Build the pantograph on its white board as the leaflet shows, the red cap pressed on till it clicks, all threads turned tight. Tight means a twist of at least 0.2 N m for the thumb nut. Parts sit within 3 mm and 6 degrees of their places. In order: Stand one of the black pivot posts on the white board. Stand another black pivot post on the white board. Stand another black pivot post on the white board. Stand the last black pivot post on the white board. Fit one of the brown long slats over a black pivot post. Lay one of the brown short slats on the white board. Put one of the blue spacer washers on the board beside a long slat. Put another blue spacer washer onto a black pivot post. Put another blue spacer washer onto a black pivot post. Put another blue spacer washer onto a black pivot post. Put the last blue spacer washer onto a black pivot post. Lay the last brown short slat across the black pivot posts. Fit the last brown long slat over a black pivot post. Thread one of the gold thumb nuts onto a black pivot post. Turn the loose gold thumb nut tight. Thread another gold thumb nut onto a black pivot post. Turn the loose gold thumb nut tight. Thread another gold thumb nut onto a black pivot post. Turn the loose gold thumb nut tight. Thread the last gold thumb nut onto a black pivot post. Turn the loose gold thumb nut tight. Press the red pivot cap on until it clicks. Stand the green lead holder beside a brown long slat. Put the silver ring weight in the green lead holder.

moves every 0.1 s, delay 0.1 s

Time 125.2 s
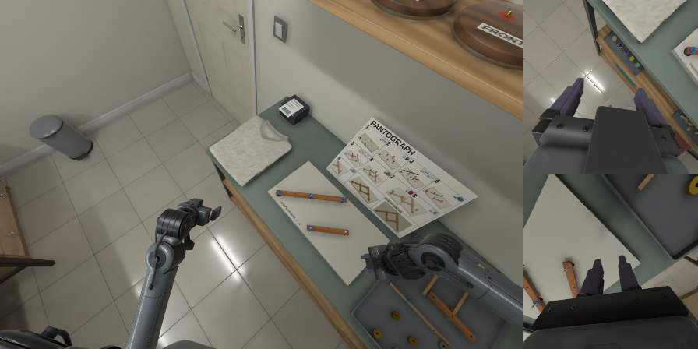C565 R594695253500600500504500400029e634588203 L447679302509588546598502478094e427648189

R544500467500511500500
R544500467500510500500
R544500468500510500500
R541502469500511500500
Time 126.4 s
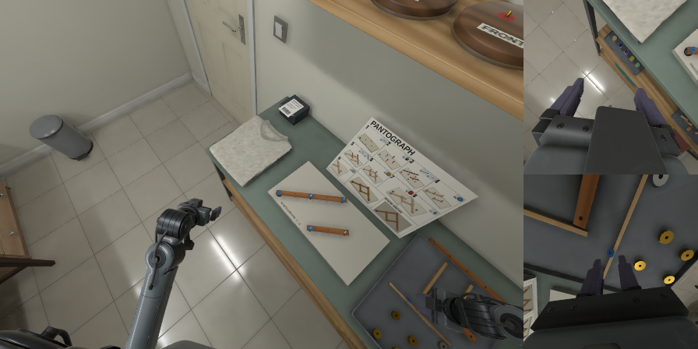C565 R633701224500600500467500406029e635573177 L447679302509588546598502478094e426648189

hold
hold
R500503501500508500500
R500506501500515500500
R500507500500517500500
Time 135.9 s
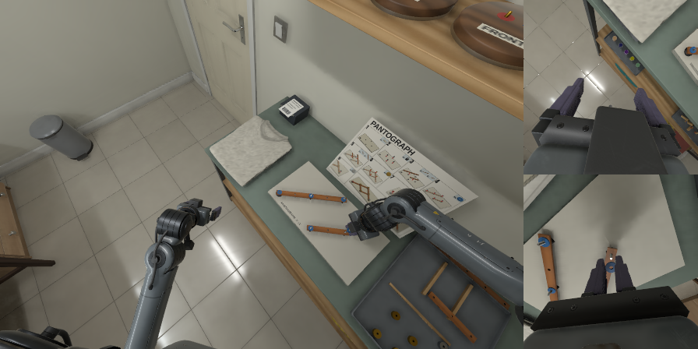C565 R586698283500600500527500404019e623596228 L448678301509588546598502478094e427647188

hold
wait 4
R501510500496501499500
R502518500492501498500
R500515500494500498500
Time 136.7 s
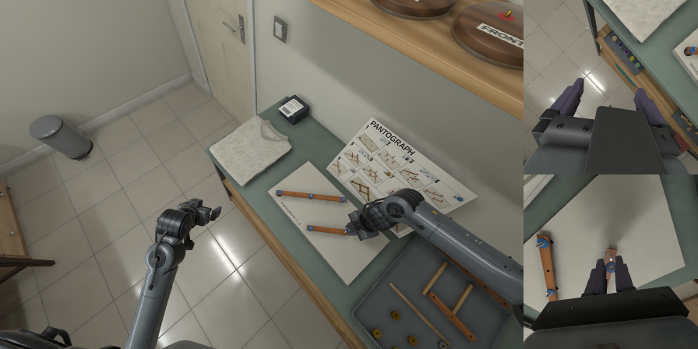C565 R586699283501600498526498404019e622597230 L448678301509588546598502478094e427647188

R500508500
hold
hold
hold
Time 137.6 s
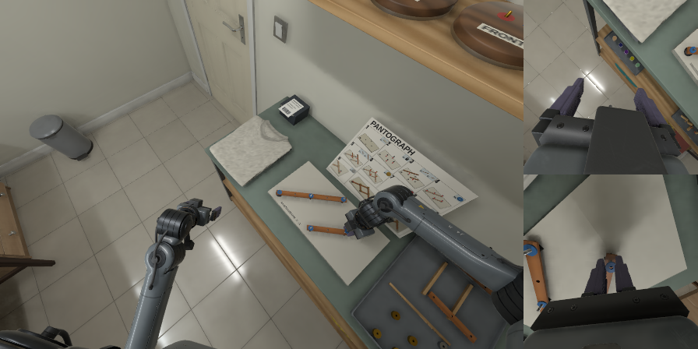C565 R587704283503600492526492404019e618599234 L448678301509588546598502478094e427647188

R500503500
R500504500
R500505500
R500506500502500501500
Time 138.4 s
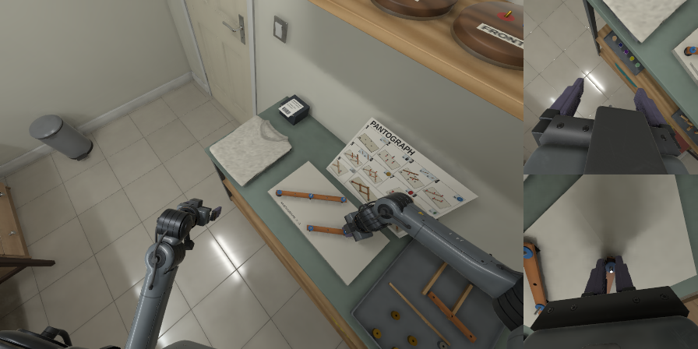C565 R587708283501600498526498404019e619601231 L448678301509588546598502478094e427647188

hold
R500500500501500500500
hold
hold
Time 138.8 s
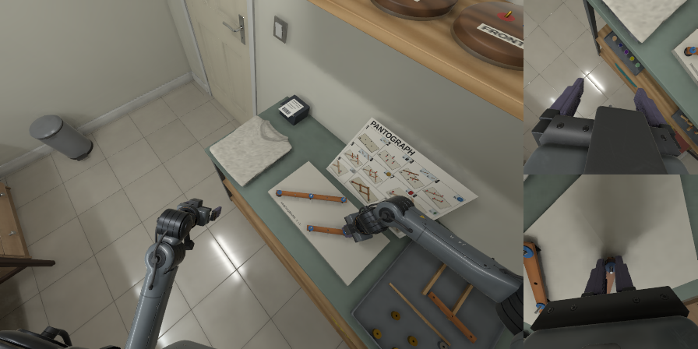C565 R587709283500600500526500404019e620601229 L448678301509588546598502478094e427647188

R500500500500500500510
hold
hold
hold
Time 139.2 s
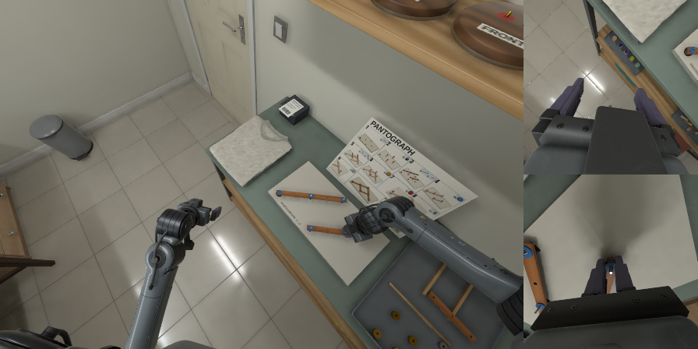C565 R587709283500600500526500404025e620601229 L448678301509588546598502478094e427647188

hold
hold
R500491501
R501480500500501500500
R506471495500506500500
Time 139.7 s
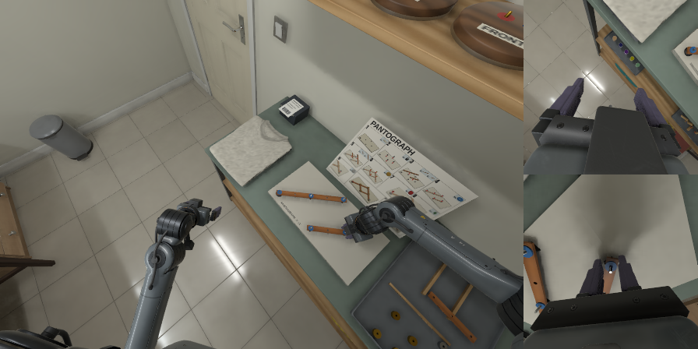C565 R586708283500600500526500404029e621600229 L448678301509588546598502478094e427647188

R512469489499511500500
R523476479499514500500
R533486471500514500503
R537495466500514501500
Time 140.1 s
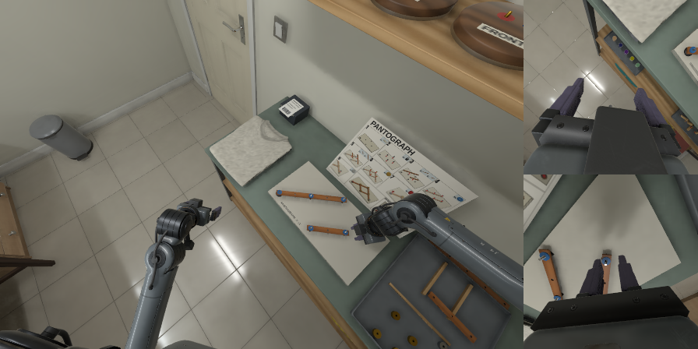C565 R592695278501600500512500401029e627594222 L448678301509588546598502478094e427647188

R537499466500514501500
R537500467500514500500
R538500467500514500503
R538500466500514500500
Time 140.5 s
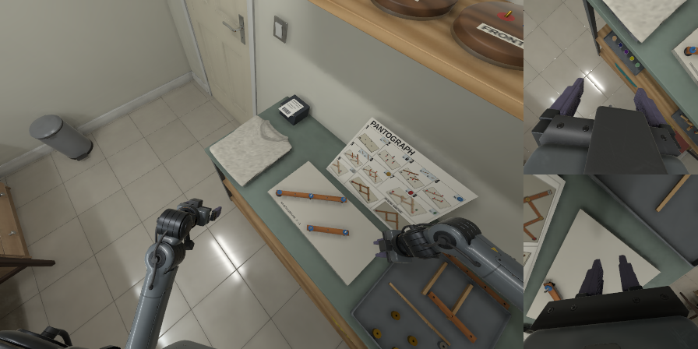C565 R609694263500600500490500400032e634588204 L448678301509588546598502478094e427647188

R537500466500514500500
R537500467500514500500
R538500466500514500500
R538500466500514500500
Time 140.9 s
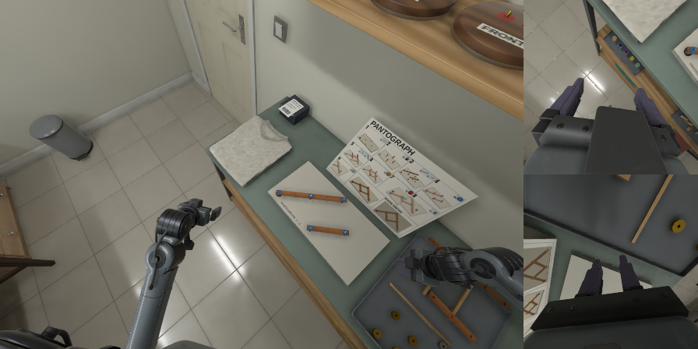C565 R625694248500600500469500405032e636581189 L448678301509588546598502478094e427647188

R538500466500514500500
R537500467500513500500
R537500467500514500500
R538500467500514500500
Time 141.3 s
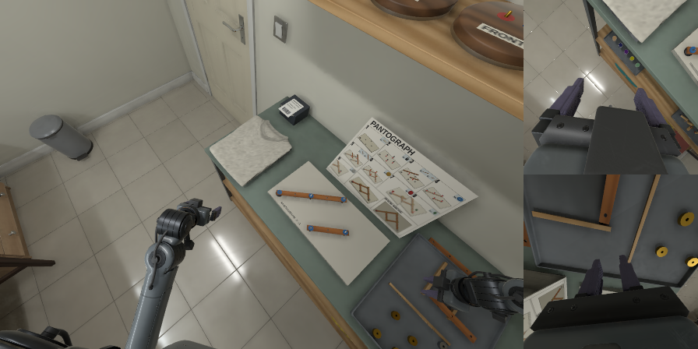C565 R642694233500600500450500414032e636574179 L448678301509588546598502478094e427647188

R537501466500514500500
R535503468500514500500
R531505471500514500500
R525509479500512500500
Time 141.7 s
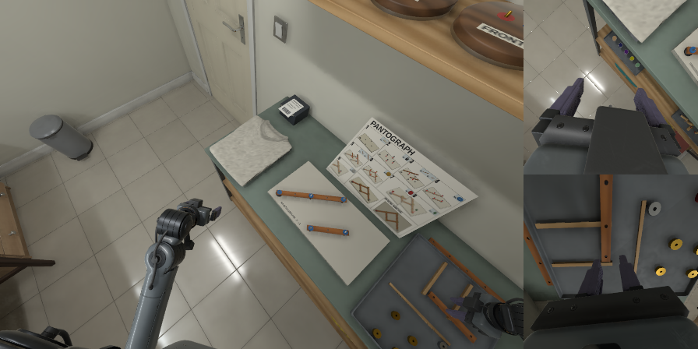C565 R658695218500600500432500427032e636570173 L448678301509588546598502478094e427647188

R517512485500511499500
R508511492500508499500
R503508497500504500500
R501504500500502500500
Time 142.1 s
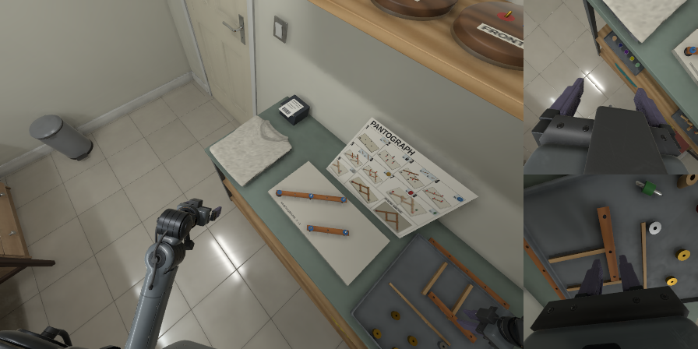C565 R666699211500600500421500439032e636571174 L448678301509588546598502478094e427647188

R500501500
hold
hold
hold
R500509500
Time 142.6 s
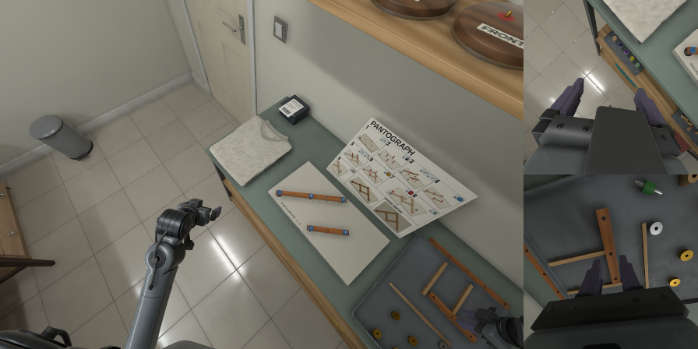C565 R666700211500600500420500440032e636572174 L448678301509588546598502478094e427647188

R500518499
R499521499
R500520500
R500516500
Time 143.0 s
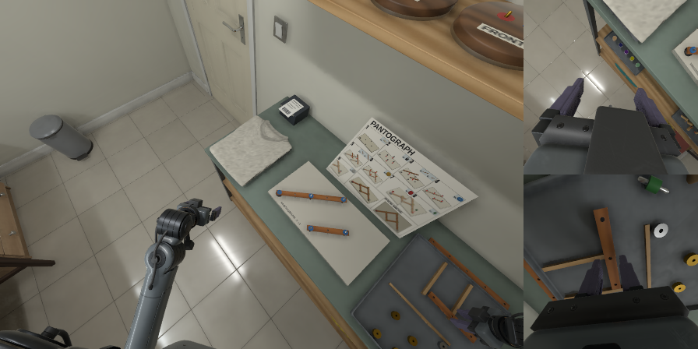C565 R666706211500600500420500440032e636576177 L448678301509588546598502478094e427647188

R500510500
R500505500
R500502500
hold
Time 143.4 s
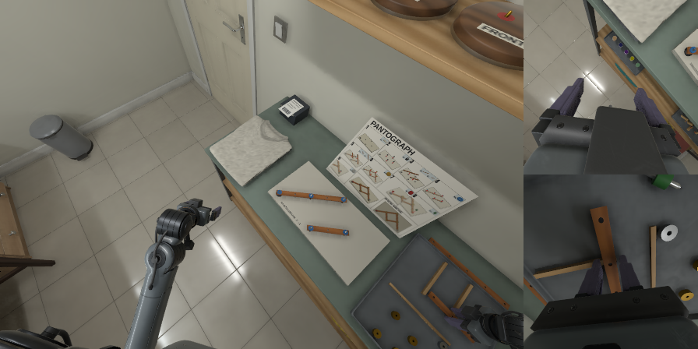C565 R666711211500600500420500440032e636580180 L448678301509588546598502478094e427647188

hold
R500500500500501500468
hold
R500500500500500500500
hold
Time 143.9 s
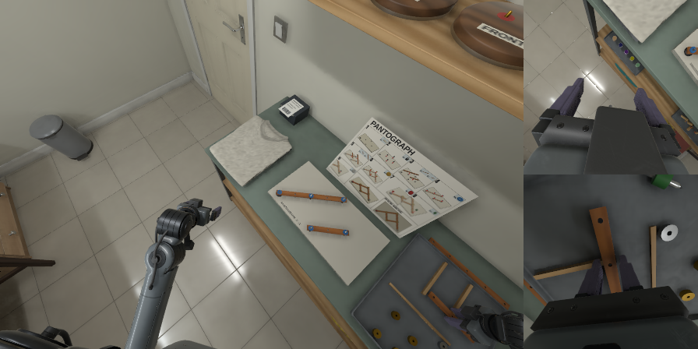C565 R666712211500600500419500441032e636580180 L448678301509588546598502478094e427647188

hold
hold
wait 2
R500490500
R500478501
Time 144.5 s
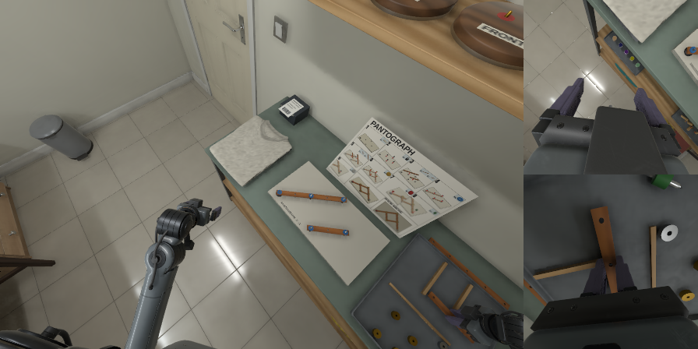C565 R666712211500600500420500441022e636580180 L448678301509588546598502478094e427647188

R497468503500503500500
R490465507500506500500
R478472518500507501500
R466482528500507501500
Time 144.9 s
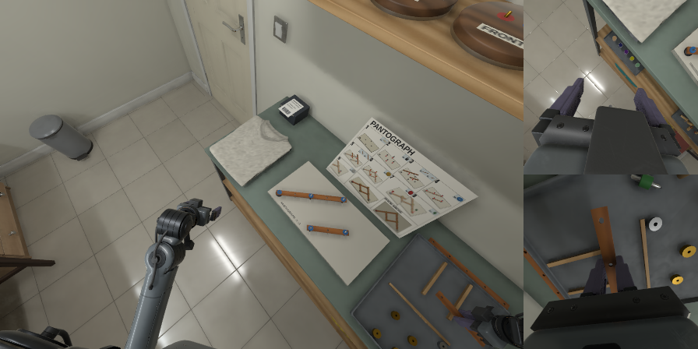C565 R664699212501600500417501444022e636571174 L448678301509588546598502478094e427647188

R460492533500507500500
R459498533499507500500
R459500533500506501500
R459500534500506501500
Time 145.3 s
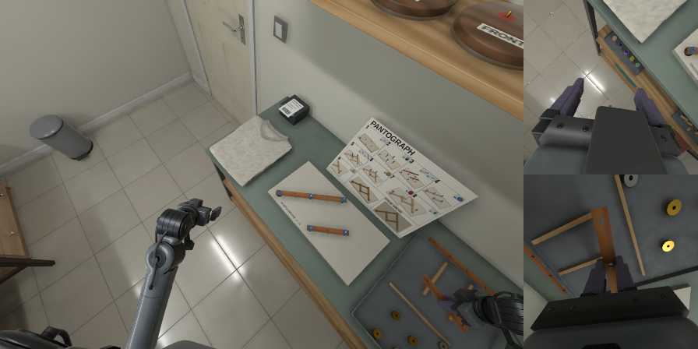C565 R648694225500600500411500454022e636571175 L448678301509588546598502478094e427647188

R459500533500507500500
R459500533500507500500
R460501533500507500500
R460500534500507500500
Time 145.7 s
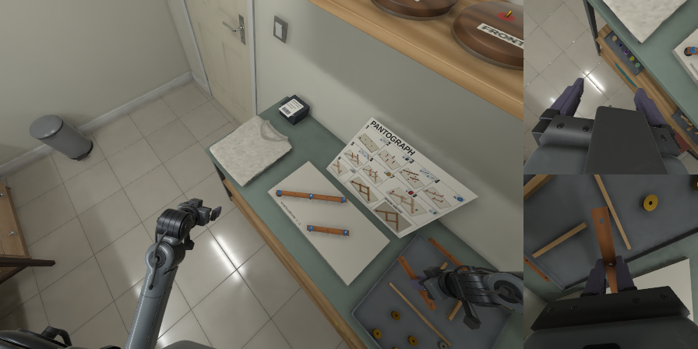C565 R630694240500600500407500463022e636578183 L448678301509588546598502478094e427647188

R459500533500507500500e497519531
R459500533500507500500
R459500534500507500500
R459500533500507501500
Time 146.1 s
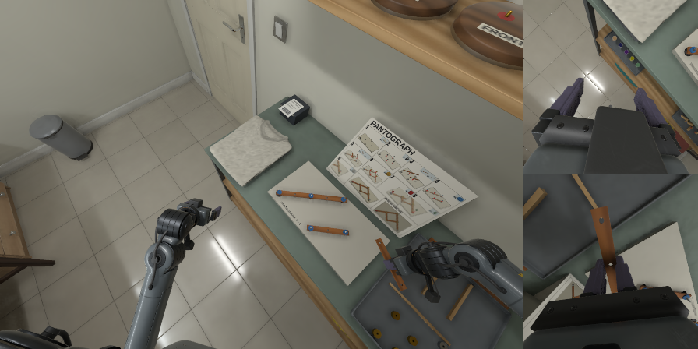C565 R611695257500600500404501473022e634588198 L447679302509588546598502478094e426648189

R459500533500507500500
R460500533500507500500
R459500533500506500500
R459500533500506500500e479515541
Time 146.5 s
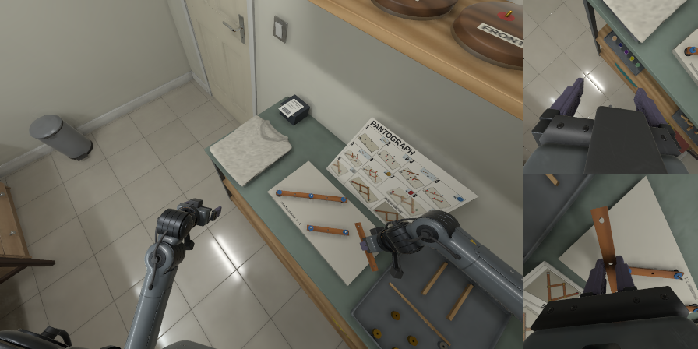C565 R593695272500600500401500484018e629597214 L447679302509588546598502478094e426648189

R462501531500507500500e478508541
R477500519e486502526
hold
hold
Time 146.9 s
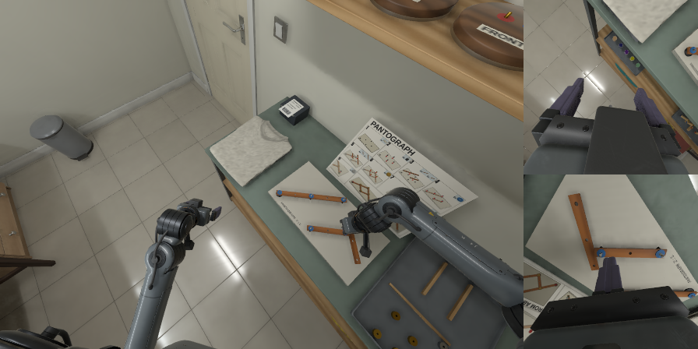C565 R579694282500600500400500493000e621600228 L448678301509588546598502478094e427647188

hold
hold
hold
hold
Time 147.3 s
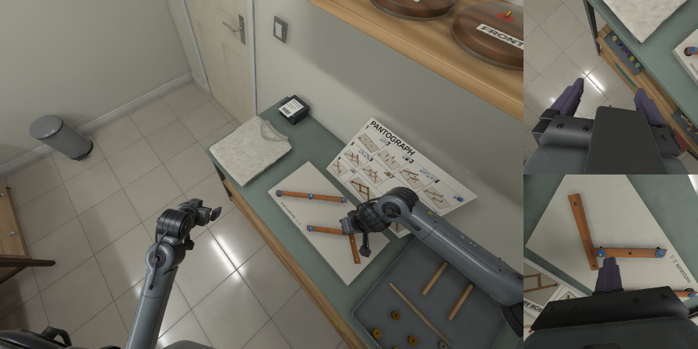C565 R579694282500600500400500493000e621600228 L448678301509588546598502478094e427647188

R507500495500500500531
R515500490500501500500
R524501485
R527504482500501500500
